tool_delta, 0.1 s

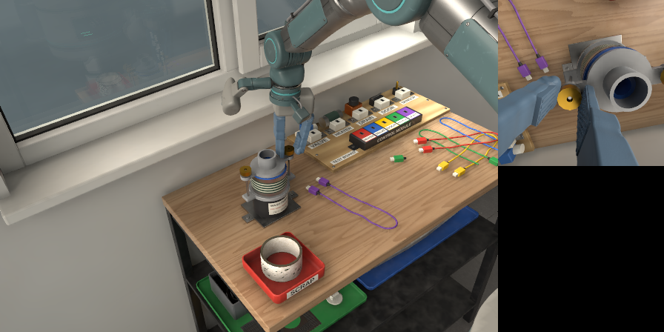R 31 634 872, -7 100 -2, -99 -7 -12, 25. Camera 783, -5 61 79, 100 8 0

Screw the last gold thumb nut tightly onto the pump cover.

R493498499499495560475
